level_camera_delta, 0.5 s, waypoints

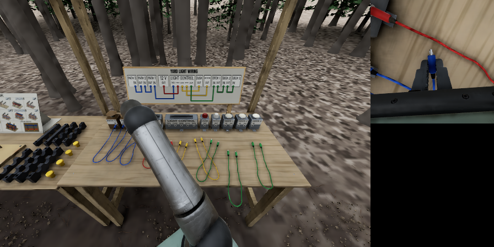R -258 612 634, 22 97 13, 50 0 -87, 11. Head -33 39. Camera 665, 0 63 78, 100 0 0

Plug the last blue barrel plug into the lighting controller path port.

R551482529500462500489 E499500
